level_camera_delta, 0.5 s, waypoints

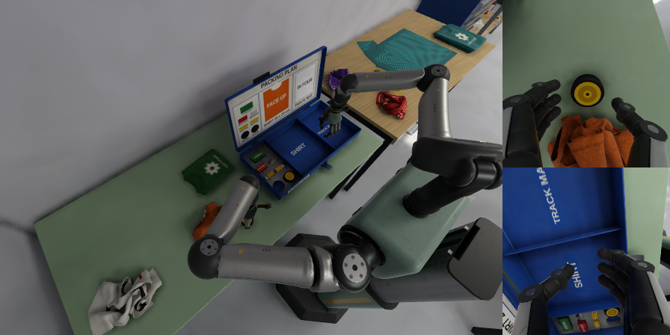R 418 903 790, 1 100 -1, 53 -1 -85, 34, tips 0 -27 145, 23 25 147, 0 25 147, -23 25 147. L 9 998 348, -1 100 0, -1 0 -100, 76, tips 0 48 145, 23 -46 147, 0 -46 147, -23 -46 147. Base. Camera 1053, 2 85 52, 100 -3 0

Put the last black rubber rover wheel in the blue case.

R500500500500500500499t500500500i500500500m500499500r500499500 L500529501500500500501t500500500i500500500m500500500r500500499 B500500500
